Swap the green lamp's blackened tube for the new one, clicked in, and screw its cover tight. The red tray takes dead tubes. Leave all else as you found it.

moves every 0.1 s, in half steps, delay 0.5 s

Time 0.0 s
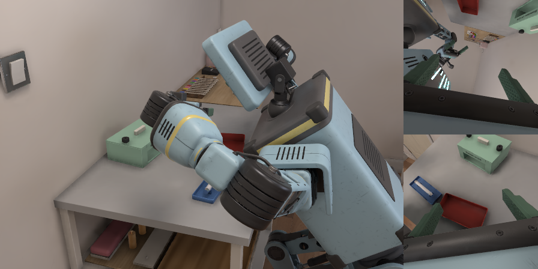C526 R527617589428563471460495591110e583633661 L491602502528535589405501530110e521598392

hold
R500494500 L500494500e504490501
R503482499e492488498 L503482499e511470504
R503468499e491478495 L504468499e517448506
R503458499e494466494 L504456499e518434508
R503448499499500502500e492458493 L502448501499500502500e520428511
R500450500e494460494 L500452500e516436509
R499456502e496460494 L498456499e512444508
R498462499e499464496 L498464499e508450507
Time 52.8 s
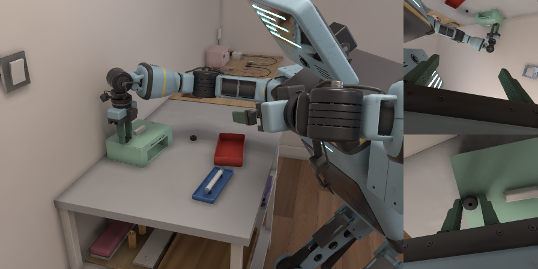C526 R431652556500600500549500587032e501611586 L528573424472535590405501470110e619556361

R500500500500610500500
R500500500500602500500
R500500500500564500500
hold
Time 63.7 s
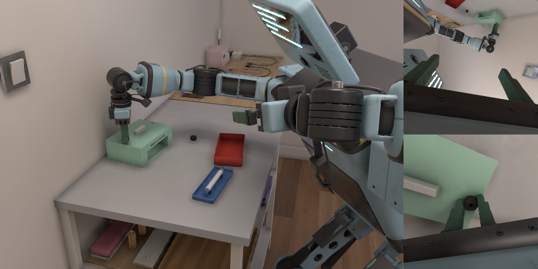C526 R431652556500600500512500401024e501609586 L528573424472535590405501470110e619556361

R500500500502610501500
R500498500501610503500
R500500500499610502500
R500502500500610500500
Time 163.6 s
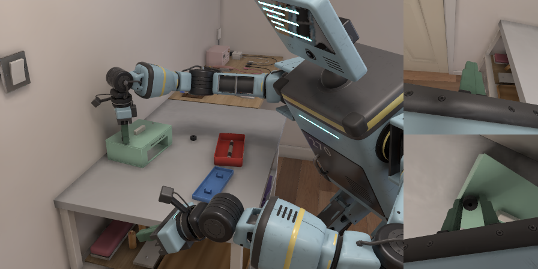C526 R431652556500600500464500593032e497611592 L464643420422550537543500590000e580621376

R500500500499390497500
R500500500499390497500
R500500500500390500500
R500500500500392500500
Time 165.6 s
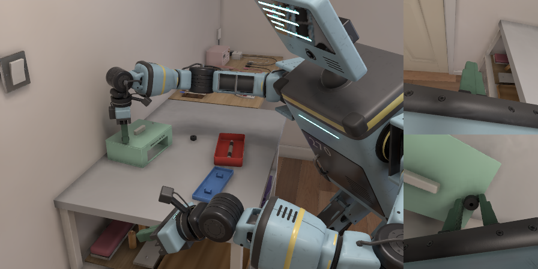C526 R431651556500600499518499402025e498610593 L464643420422550537543500590000e580621376

R499500502502610501500
R499500502502610501500
R501500503502610501500
R501500503502610501500
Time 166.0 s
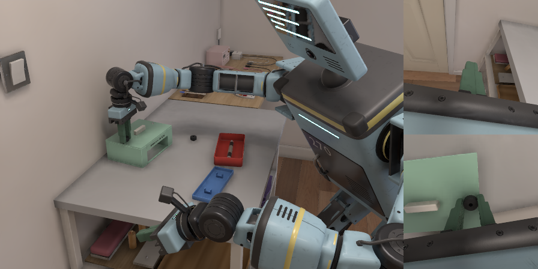C526 R431651556500600500458500409025e498609593 L464643420422550537543500590000e580620376

R501500503502610501500
R501500503502610501500
R501500503502610501500
R502500501502610501500
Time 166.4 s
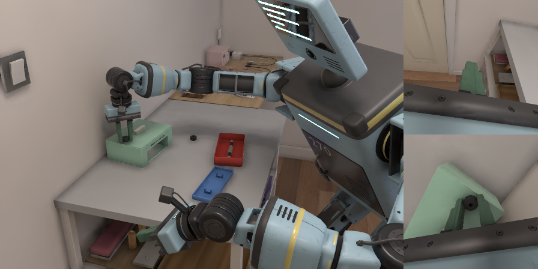C526 R431651556500600500405500470025e497610592 L464643420422550537543500590000e580620376

R502500501502610501500
R502500501502610501500
R501500503503610499500e502496501
R502500501503610499500
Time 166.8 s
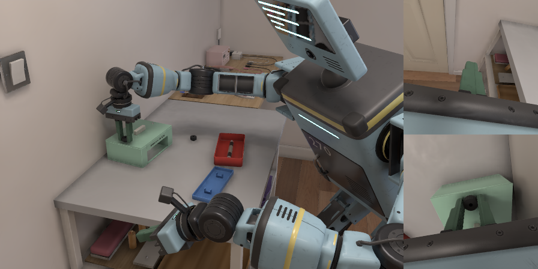C526 R431652556500600499414500550025e497611592 L464643420422550537543500590000e580620376

R502500501503610499500
R502500501503610499500
R502500501503610499500
R502500501503610499500
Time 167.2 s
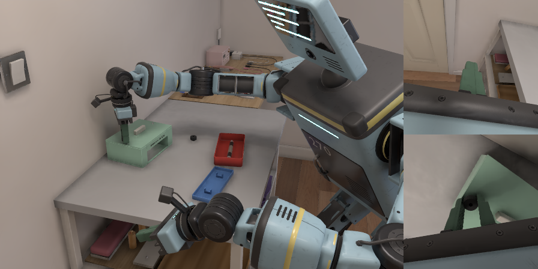C526 R431652556500600499490501599025e498612592 L464643420422550537543500590000e580620376

R502500501503610499500
R502500501501610498500
R502500501500610500500
R500500500500610500500
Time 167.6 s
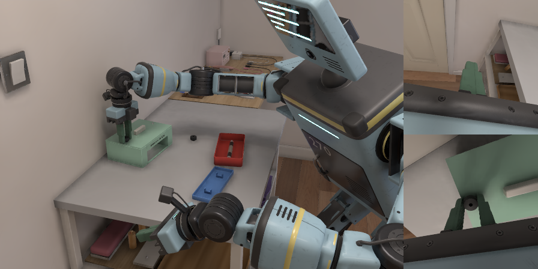C526 R431652556500600499559501581025e498612592 L464643420422550537543500590000e580620376

R500500500501602498500
R500500500500564500500
R500498500500524500500
hold
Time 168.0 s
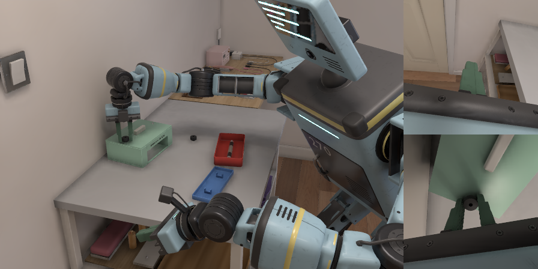C526 R431652556500600500600500501025e497614592 L464643420422550537543500590000e580620376

hold
R500500500500488500510
R500500500500472500507
R502502501501438498500
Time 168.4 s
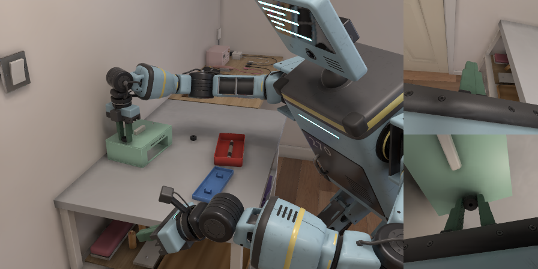C526 R431652556500600500584500446025e497615591 L464643420422550537543500590000e580620376

R500502500501406498500
R500500500500392500500
R500500500500390500500
R499500502500390500500
